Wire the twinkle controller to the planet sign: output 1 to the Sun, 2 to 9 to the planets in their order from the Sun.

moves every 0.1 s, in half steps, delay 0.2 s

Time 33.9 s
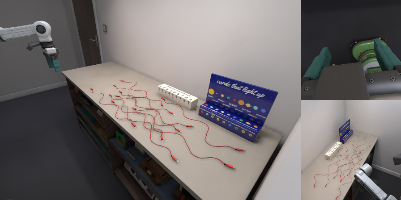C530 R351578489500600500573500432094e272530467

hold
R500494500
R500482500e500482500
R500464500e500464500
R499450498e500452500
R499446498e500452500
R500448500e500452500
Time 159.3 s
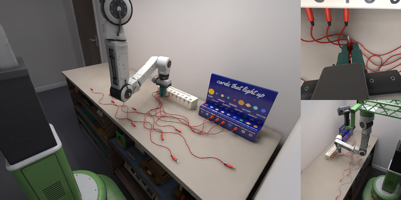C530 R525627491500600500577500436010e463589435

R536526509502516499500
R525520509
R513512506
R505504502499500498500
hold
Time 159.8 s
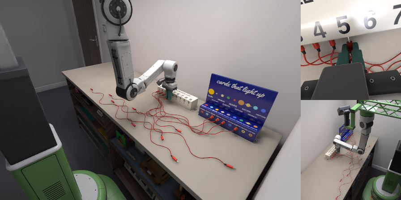C530 R534634492500600501565500424010e471589438

hold
R503498503
R509498507
R513498512
R514500514502500499500
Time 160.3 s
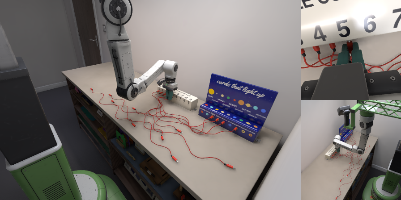C530 R535634493501600500565500424010e471589438

R520498518505500496500
R523494521506500493500
R523494521506500493500
R523492521508500493500
R523492519
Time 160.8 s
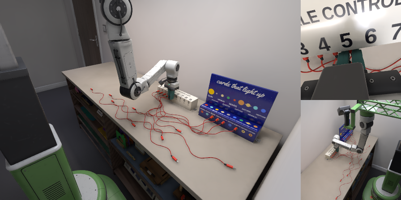C530 R538634496501600500565500424010e476589440

R523492519
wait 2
R510496509504500494500
R500500500502500499500
R499500496500500500500
hold
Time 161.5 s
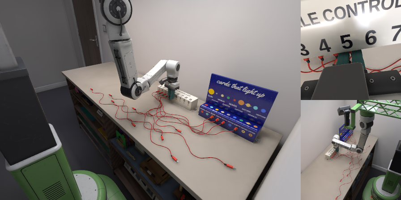C530 R538634496500600500565500424010e476589440

R499500498
hold
hold
R499500498500500500515
hold
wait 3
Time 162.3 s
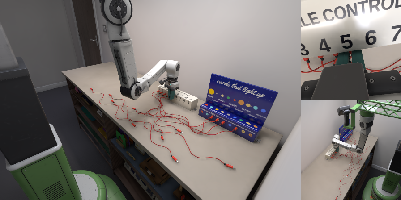C530 R538634496500600500565500424010e476589440

hold
hold
hold
R487486490
R478474477500502500500
R475466460500514500500
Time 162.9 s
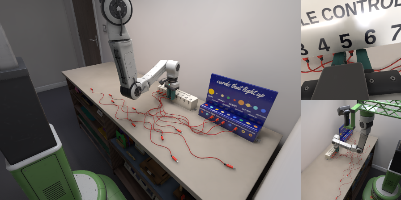C530 R538634495500600500565500424025e475589439

R478466446500526500500
R485474435500534500500
R492484428498536501500
R502492426498538501500
R507498426500538500500
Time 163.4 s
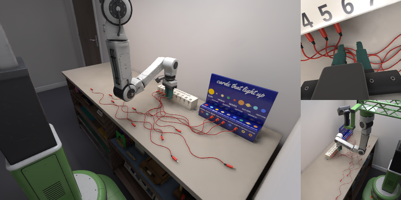C530 R532626482500600501550500413025e465590435

R510500427500538500500e472498500
R509500425498538501500
R509500425498538501500
R508498428500536500500
R508498428500536500500
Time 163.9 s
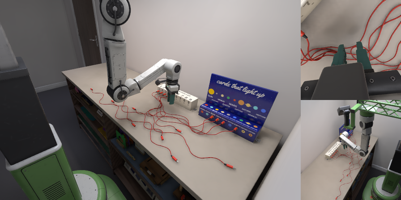C530 R534626463500600500517500401025e458589434

R510500427500538500500
R511500425500538500500
R509500425500538500500
R507500426498536501500
R508500428498536501500
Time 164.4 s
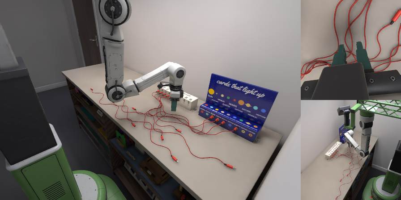C530 R536626443500600501483501401025e456589434

R510502427500538500500
R510506427500538500500
R508520434500536500500
R508532445498536501500
R506538465498530501500
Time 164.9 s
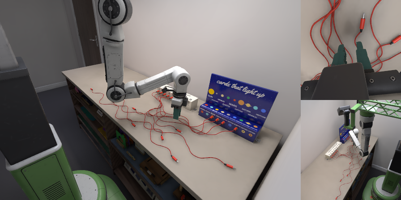C530 R538627426500600501454500411025e457589434

R503536486499522498500
R499522498499512498500
hold
hold
hold
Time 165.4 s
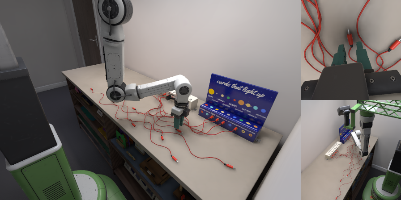C530 R539635418500600500434500425025e458589435

hold
R502516499496498495500
R503532497494496491500
R502536499495496493500
R500528500
R500516500
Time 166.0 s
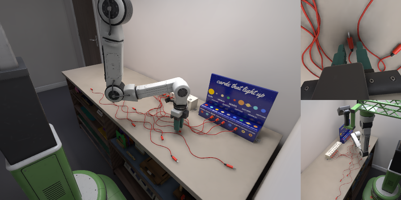C530 R540640418504600497436500423025e455589435

hold
hold
R500500500500500500475
hold
hold
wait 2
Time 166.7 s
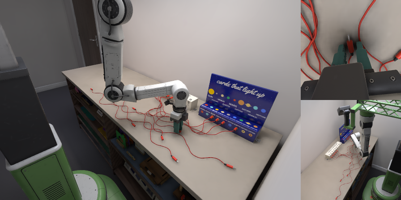C530 R540642418504600497436500423023e455589435

hold
hold
hold
R500480500500498500500
R500462500500494500500
